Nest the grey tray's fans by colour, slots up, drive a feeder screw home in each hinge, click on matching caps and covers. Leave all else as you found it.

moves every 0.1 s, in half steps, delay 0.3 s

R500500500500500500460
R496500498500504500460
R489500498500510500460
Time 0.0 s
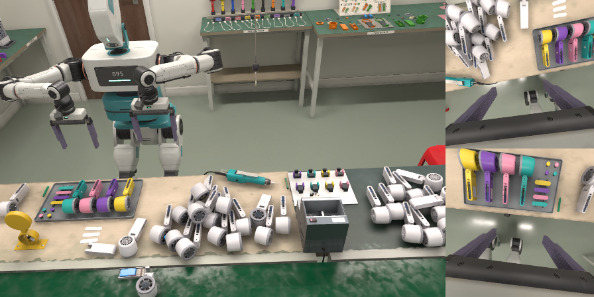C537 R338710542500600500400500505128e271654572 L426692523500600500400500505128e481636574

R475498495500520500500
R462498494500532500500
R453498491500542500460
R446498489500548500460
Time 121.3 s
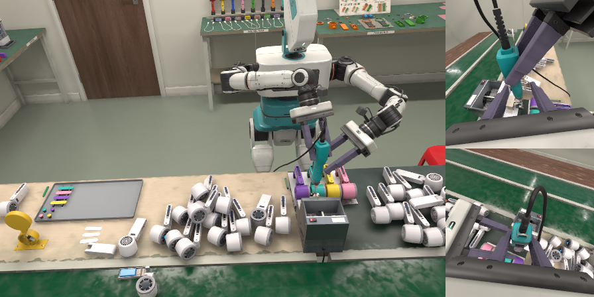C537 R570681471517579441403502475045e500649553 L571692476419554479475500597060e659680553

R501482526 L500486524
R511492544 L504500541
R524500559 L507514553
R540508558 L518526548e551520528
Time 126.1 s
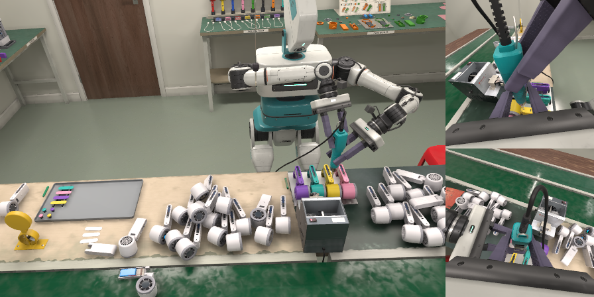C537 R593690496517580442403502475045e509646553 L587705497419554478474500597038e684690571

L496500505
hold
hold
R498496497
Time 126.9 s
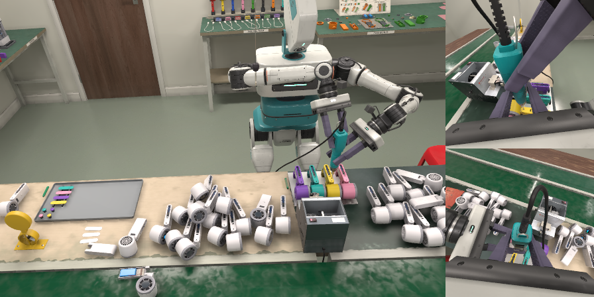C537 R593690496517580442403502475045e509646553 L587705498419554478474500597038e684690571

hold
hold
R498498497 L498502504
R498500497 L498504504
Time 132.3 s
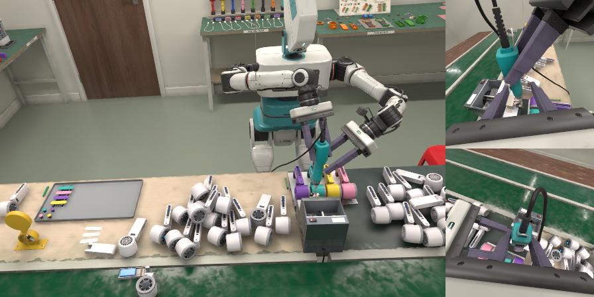C537 R570681471517579442403502475045e501649553 L572693476419555479475500597060e659680553

R499476513 L499480513
R501480526 L497488524
R505488545 L493504539e533508516
R511500563 L485520552e541514520
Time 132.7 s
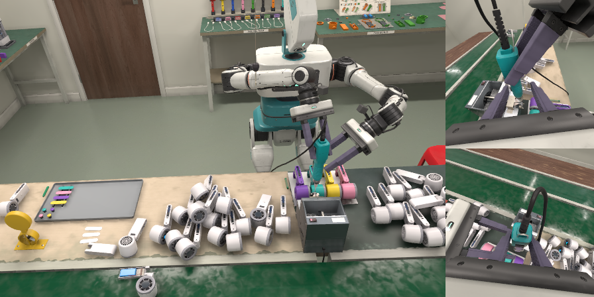C537 R570679472517580442403502475045e501648553 L571690477419555479475500597060e659679553

R518512568 L490534556
R525522565 L499542554500500500500
R528528558 L511542551
R525532551 L517538549500500500460
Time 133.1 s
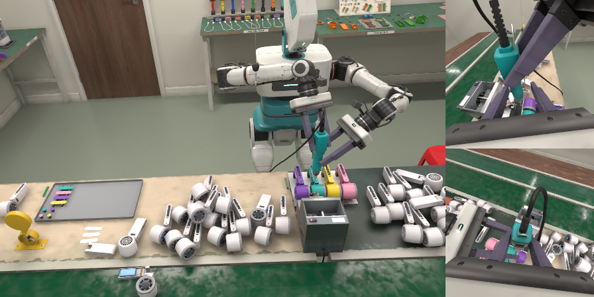C537 R572679484517579441403502475045e496646555 L569693487419555479474500597060e667682557

R516530537 L515532536500502500460
R510522525 L509524523500502500460
R504512512 L504514512
hold
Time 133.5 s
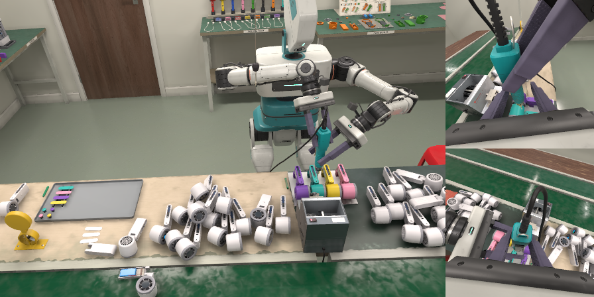C537 R577685494517579441403502475045e496646555 L572701496419555478474500597060e675687562

L499500503500502500460
L498498504500502500490
L498498504500500500490
L498498504500500500490
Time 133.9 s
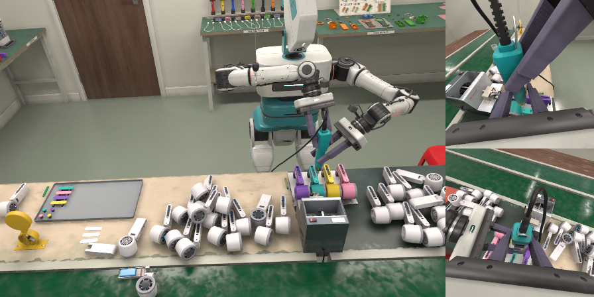C537 R578688496517580442403502475045e496647554 L573704498419554478474500597038e677689564

hold
hold
hold
hold
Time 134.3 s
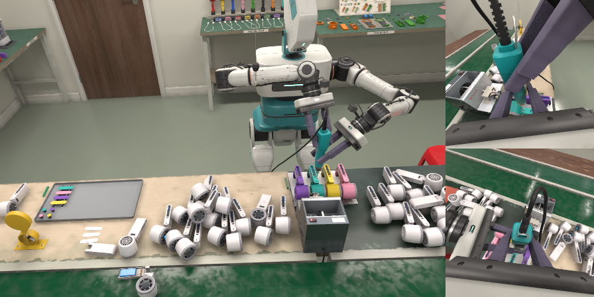C537 R578688496517580442403502474045e496647554 L573704498419554478474500596038e677689564

hold
hold
R501500497 L498504504
R501506497 L499508506
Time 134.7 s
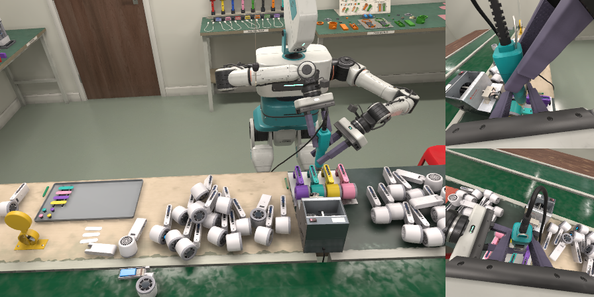C537 R578688496517580442403502475045e496647554 L573704498419554478474500597038e677689564

R501506497 L501510504
R499504496 L498508504
R499500496
hold
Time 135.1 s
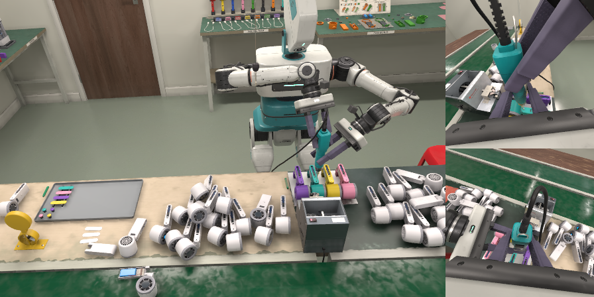C537 R578689497517580443403502475045e496647554 L573705498419554478474500597038e678689565

hold
hold
hold
hold
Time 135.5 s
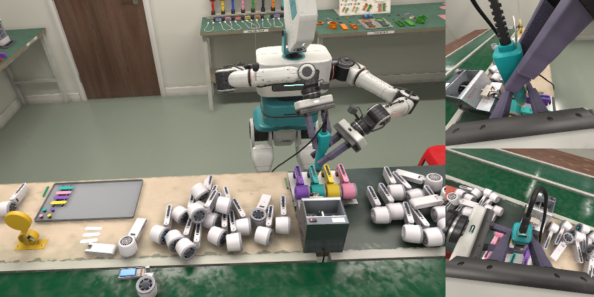C537 R578690496516580443403502475045e495647554 L573706498419554478474500596038e678690565

hold
hold
hold
hold
